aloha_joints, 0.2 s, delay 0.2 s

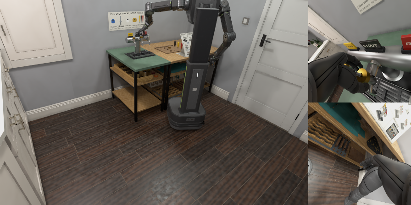R joints -40 13 0 83 1 -11 -2, 163 -298 723, -7 -19 -98, 99 13 -10, 81, tips 13 -10 103, 18 89 104, 3 90 105, -11 90 102, -24 88 86. L joints 62 73 -94 84 45 -69 116, 437 569 994, 0 0 -100, -9 -100 0, 38, tips 13 -14 105, 20 -65 105, 5 -64 106, -8 -34 55, -18 -33 50. Torso joints 926. Base. Camera -1841 671 1515, 83 -11 -55, -10 -99 5
[1.076, 1.282, -1.647, 1.463, 0.787, -1.202, 2.020, 0.48, 0.013, -0.014, 0.105, 0.020, -0.065, 0.105, 0.005, -0.064, 0.106, -0.008, -0.034, 0.055, -0.018, -0.033, 0.050, -0.695, 0.219, 0.004, 1.456, 0.023, -0.201, -0.035, 1.00, 0.013, -0.010, 0.103, 0.018, 0.089, 0.104, 0.003, 0.090, 0.105, -0.011, 0.090, 0.102, -0.024, 0.088, 0.086, 0.926, 0.000, 0.000, 0.000]

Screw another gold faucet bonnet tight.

[1.076, 1.283, -1.647, 1.462, 0.789, -1.202, 2.015, 0.35, 0.013, -0.017, 0.104, 0.020, -0.058, 0.105, 0.005, -0.057, 0.105, -0.008, -0.034, 0.056, -0.017, -0.033, 0.050, -0.695, 0.219, 0.004, 1.457, 0.023, -0.200, -0.035, 1.00, 0.013, -0.010, 0.103, 0.018, 0.089, 0.104, 0.003, 0.090, 0.105, -0.011, 0.090, 0.102, -0.024, 0.088, 0.086, 0.926, 0.000, 0.000, 0.000]
